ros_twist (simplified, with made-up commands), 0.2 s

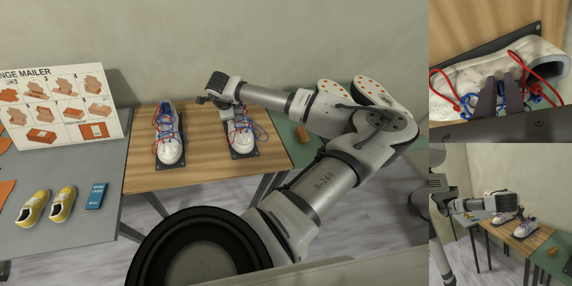R 749 -156 107, 36 -27 -89, 92 -1 38, 12. Base. Head -9 54. Camera 242 -12 621, 59 -10 -80, -16 -99 0

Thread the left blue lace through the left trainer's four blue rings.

twist: {linear: {x: 0.002, y: -0.002, z: 0.000}, angular: {x: -0.01, y: -0.01, z: 0.00}}
gripper: {position: 0.000}
cmd_vel: {linear: {x: 0.000, y: 0.000}, angular: {z: 0.00}}
head: {pan: 0.00, tilt: 0.00}
